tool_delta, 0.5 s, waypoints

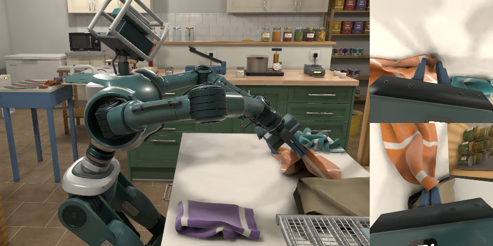R 376 392 1018, 72 70 3, 70 -72 3, 3. L 371 494 1302, 45 87 -20, 40 0 91, 26. Base. Camera 1312, 0 28 96, 100 0 0

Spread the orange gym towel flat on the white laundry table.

R502489490500500500499 L530496487499486497500 B500500500
